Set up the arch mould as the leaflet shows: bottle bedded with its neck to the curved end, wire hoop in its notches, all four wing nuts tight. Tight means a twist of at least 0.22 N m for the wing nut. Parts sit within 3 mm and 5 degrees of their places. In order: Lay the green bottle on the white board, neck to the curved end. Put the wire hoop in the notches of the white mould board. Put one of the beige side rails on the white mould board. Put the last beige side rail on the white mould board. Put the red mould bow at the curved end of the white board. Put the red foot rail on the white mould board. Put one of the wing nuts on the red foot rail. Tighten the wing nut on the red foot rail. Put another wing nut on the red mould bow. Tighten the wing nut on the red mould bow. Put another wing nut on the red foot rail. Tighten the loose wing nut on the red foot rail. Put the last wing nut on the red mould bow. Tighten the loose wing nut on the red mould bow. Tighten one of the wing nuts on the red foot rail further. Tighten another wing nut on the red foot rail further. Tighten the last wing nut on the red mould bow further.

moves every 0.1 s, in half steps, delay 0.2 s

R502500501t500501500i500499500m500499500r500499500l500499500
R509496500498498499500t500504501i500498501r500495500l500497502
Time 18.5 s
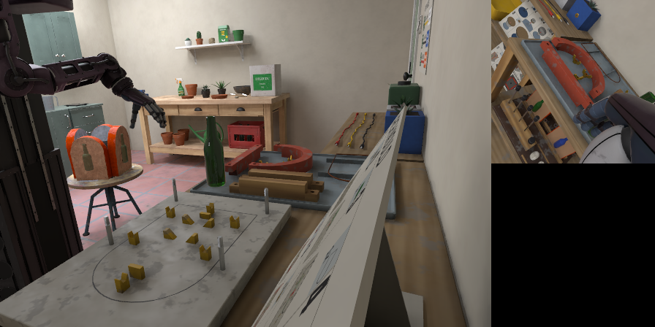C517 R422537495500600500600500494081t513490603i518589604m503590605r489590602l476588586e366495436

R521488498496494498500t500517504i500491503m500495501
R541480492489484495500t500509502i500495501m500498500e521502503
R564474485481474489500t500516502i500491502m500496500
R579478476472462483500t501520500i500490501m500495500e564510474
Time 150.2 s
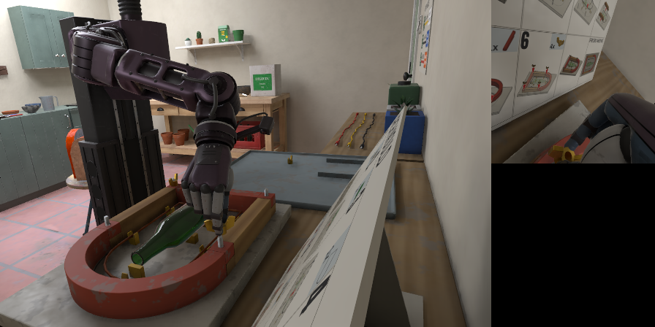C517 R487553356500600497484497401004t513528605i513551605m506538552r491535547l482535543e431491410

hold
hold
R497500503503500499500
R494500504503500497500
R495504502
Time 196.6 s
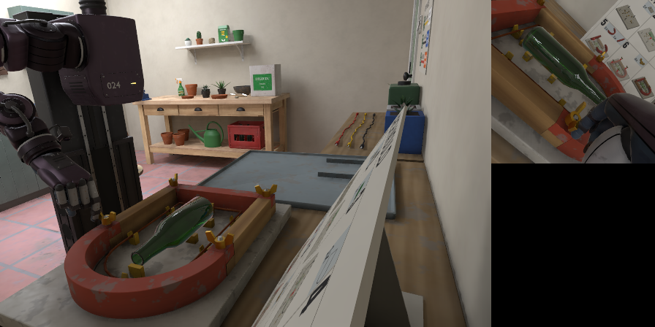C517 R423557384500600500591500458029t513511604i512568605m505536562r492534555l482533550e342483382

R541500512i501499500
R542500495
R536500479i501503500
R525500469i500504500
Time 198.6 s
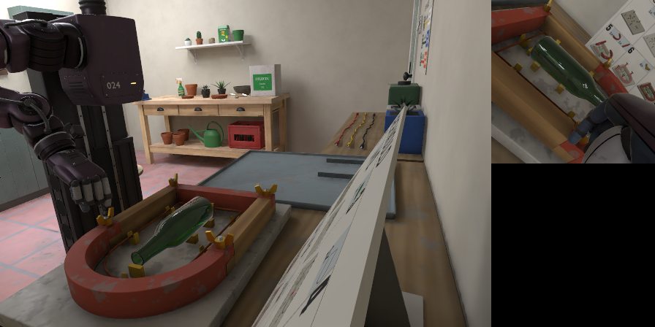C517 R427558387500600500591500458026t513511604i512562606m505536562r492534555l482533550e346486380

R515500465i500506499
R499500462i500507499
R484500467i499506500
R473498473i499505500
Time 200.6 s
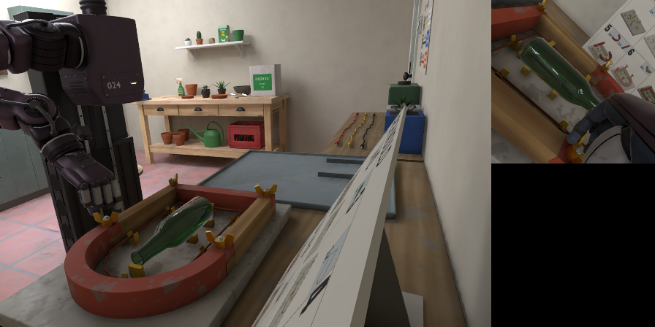C517 R432558383500600501591500459026t513511604i514563605m505536562r492534555l482533550e349488379

R465500485i498505500
R461500500i498501500
R469500510
R481500513i499496500
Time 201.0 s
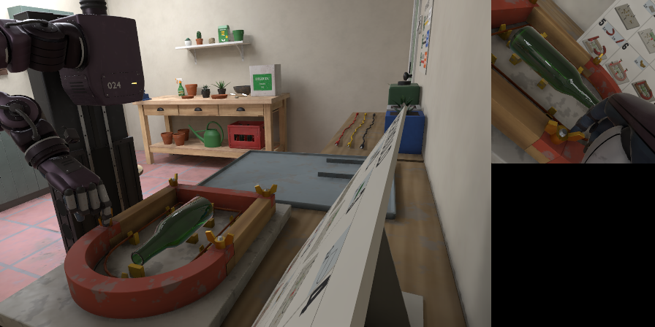C517 R427558378500600500591500459031t513511604i513572605m505536562r492534555l482533550e346485380

Ri500494500
Ri500492500
Ri500491500
Ri501490500
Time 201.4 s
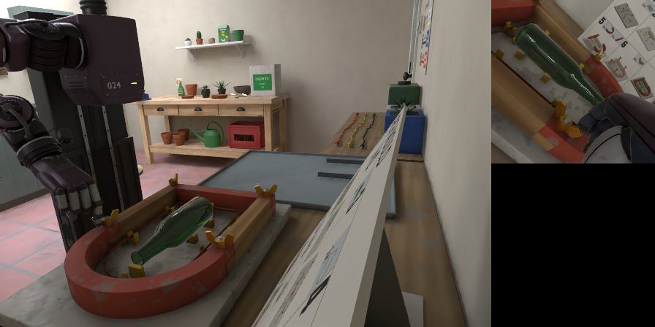C517 R424558379500600500591500458032t513511604i512574605m505536562r492534555l482533550e343483382

Ri501489500
Ri502489500
Ri501489500
R498500505i501489500
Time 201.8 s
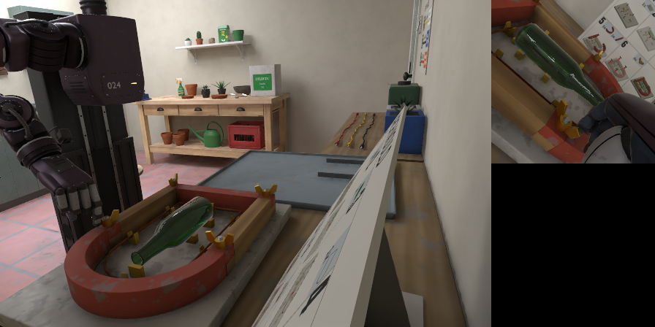C517 R424558379500600500591500458030t513511604i512571605m505536562r492534555l482533550e343483382

hold
Ri502490499
hold
Rt499505500i501496499
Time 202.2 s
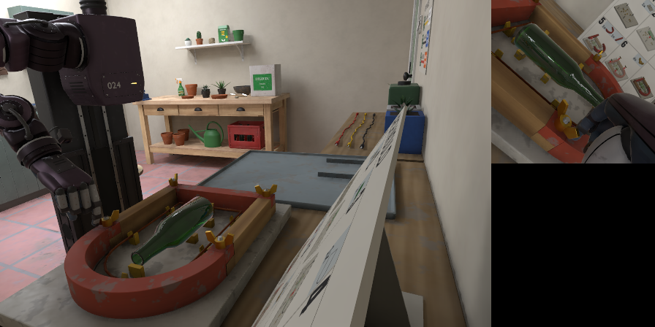C517 R424558379500600500591500458029t513511604i512568606m505536562r492534555l482533550e343483382

R498492504i501500500
R501482503
R504458500500496500500t500504500i500499500
R508436497500492500500i500499500
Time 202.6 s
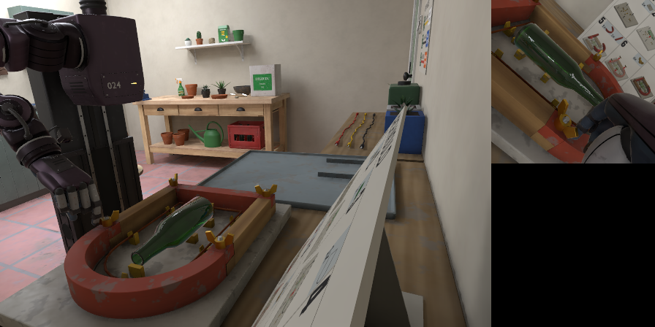C517 R424557379500600500591500458025t512515604i513569605m505536562r492534555l482533550e343483382

R509410495500486500500t500503500i499500500e476478515
R510392498500478500500t500499500i500498500e473480516
R509380500500468500500t501508499i501489499m500500499r500500499e479484517
R510376502500458500500t500502500i500495500m500501500r499500500
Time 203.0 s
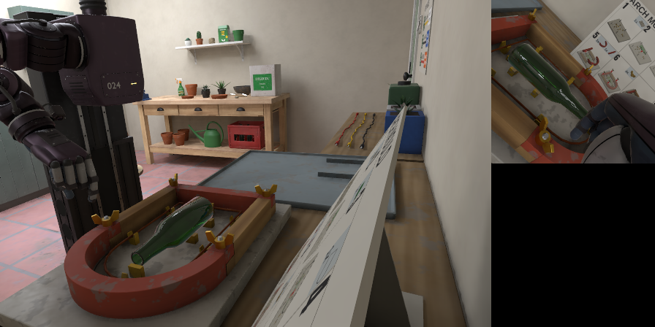C517 R425544378500600500593500464022t512518604i512569605m505536562r492534555l482533550e340480384

R512392503500446500500i500495500m500501500
R514410504500436500500t500502500i500496500m500500501
R515434505502428501500t501516496i502482496m500500498r500500498l500501499
R517456506502422501500t500503499i500496499m500499500r501500500l500501500
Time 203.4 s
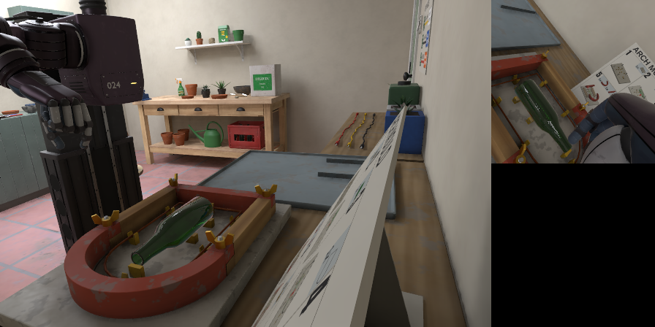C517 R427522378500600500600500493016t513521604i513562605m505537562r491534555l482533550e337477386

R517478506500418500500t499495501i499502501l500500501
R517498506500418500500t499490502m500500501r500500501
R515520505500420500500
R515540505500422500500
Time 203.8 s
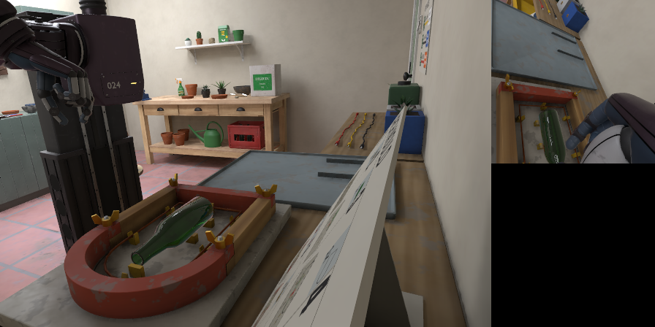C517 R429514379500600500590500543010t512524604i513556605m505536562r492534555l482533550e344479381

R514564504500428500500
R514586504499436502500
R509610504499446502500
R507622503497456501500e546536490
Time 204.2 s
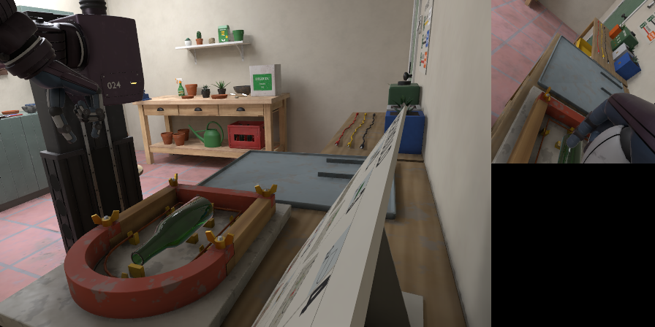C517 R432523380500600501558499581015t512520604i512558606m505537562r492534555l482533550e356483376

R505614504498468499500
R505596504498478499500
R503564503498488499500
R501536503498494499500
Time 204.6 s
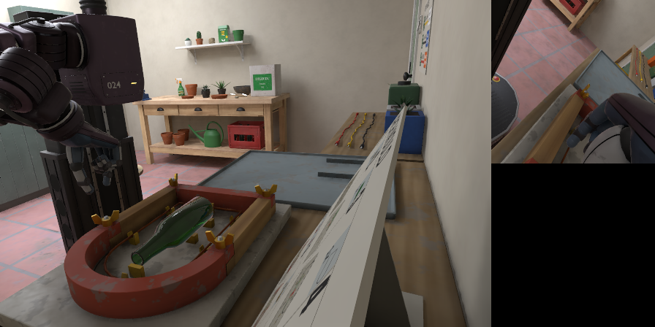C517 R434545380500600500534500594015t512520604i512558606m505537562r492534555l482533550e365490373

hold
R499504502
hold
hold
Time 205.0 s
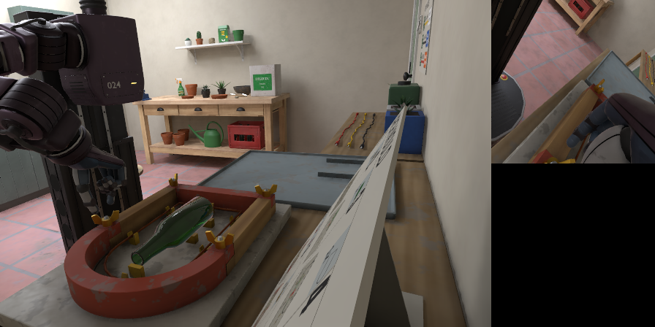C517 R434552380500600500530500595015t512520604i512558606m505537562r492534555l482533550e368494373

R501498503
hold
hold
R501496503
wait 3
R501502503500506500500
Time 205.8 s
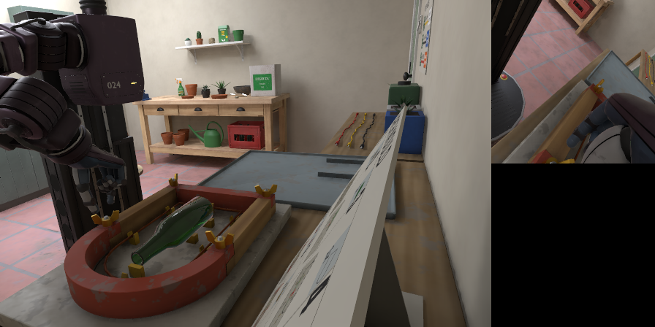C517 R434551380500600500530500595015t512520604i512558606m505537562r492534555l482533550e368494373

R501504503500514500500
R502506501500526500500
R500510500500530500500
R500518500500524500500
R499524502500514500500
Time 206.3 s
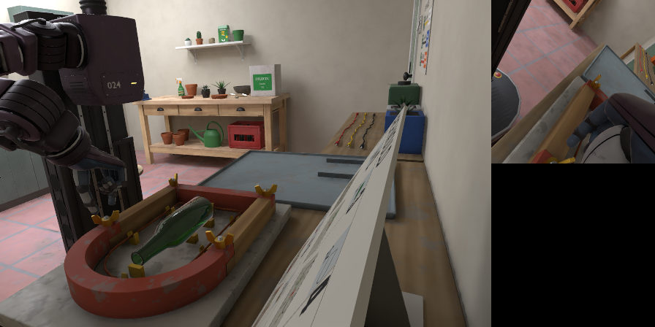C517 R434552380500600500541500591015t512520604i512558606m505537562r492534555l482533550e365493374

R502522501
R502518501500508500500
R501510503500528500500
R499504502500552500500
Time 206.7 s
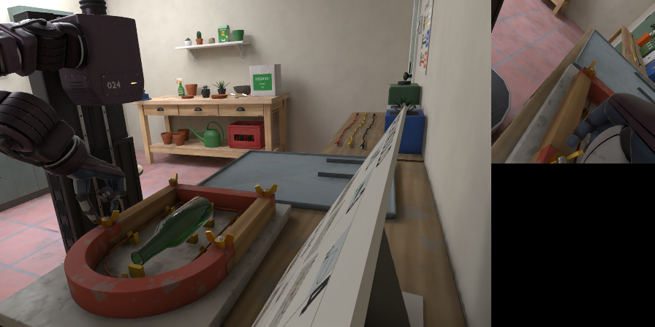C517 R434556380500600500549500587015t512520604i512558606m505537562r492534555l482533550e364494374

R499498502498568499500
R499498502500572500500
R501498503500570500500
R501498503500566500500
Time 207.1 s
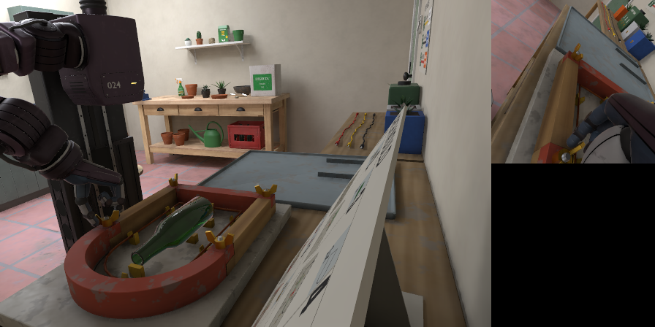C517 R434558380500600500575500566015t511520604i513558606m505537562r492534555l482533550e357492376

R501498503500560500500t504501501
R499498502500556500500
R499500502500550500500t506501500
R499500502500546500500t507501500i499500499
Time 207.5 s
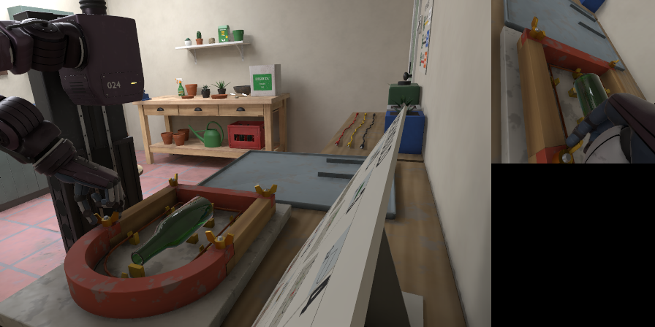C517 R434558380499600500594501533016t509519604i513559606m505537562r492534555l482533550e352489378

R501500503500544500500
R502498501500542500500t508501500
R502498501500534500500t509501500
R502498501500524500500t510501500i498499500
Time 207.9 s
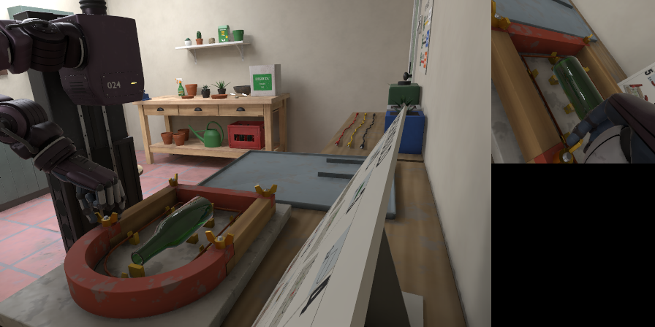C517 R434558380499600500600501504015t509520604i513559605m505537562r492534555l482533550e350488379

R501498503498518499500t506504500i499498500l500500499
R499498502498516499500t505509499i500493499m500500498r500500498l500500498
R499498502500516500500t505514497i500489497m500500497l501500498
R500498500500516500500t506512498i500491498r500500497l501500498
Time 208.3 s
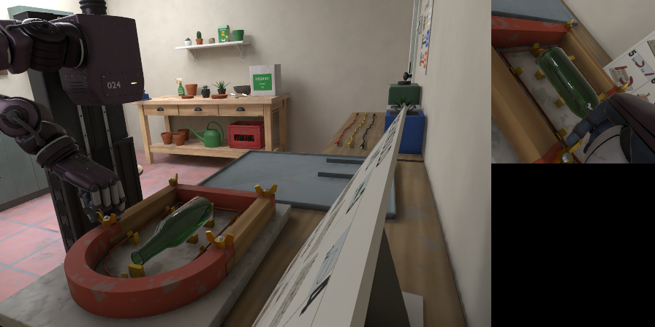C517 R434558380499600500599501486015t508520604i514559605m505537562r492534555l482533550e349488379

R502498501500516500500t507508499i499493498m500500497l501500498
R500498500500516500500t508504500i499496499r500500498
R500498500500516500500t508502500i498497499m500500497r500500498l500500498
R500498500500516500500t508502500i498498499m500500499r500501499l500501499
